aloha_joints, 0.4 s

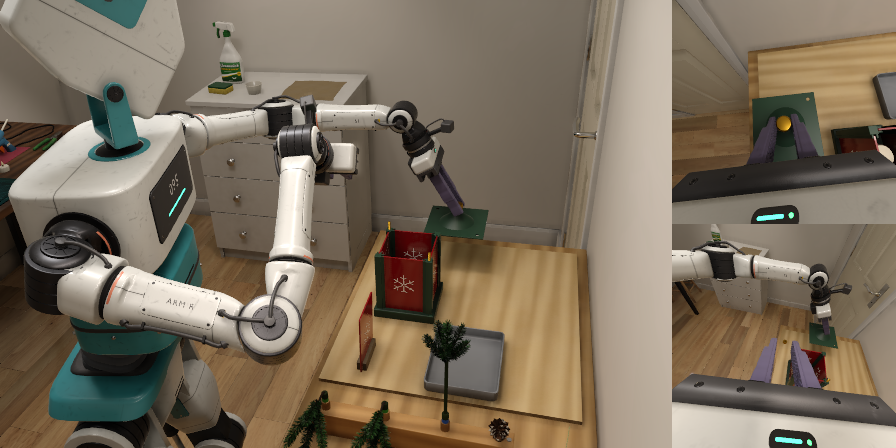R joints 73 9 -54 105 -107 72 6, 419 176 375, 15 80 -58, 98 -18 2, 27. L joints 73 51 -69 65 -103 62 1, 677 404 163, 49 -10 -87, -19 -98 0, 27. Torso joints 387. Base. Camera 524 -963 924, -9 86 -50, 100 6 -7
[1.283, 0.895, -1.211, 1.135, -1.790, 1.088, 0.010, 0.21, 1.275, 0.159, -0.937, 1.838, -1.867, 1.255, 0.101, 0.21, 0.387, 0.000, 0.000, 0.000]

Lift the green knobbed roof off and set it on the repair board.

[1.139, 0.831, -1.226, 1.014, -1.792, 0.909, -0.057, 0.13, 1.280, 0.010, -1.091, 1.497, -1.912, 1.292, -0.026, 0.21, 0.387, 0.000, 0.000, 0.000]
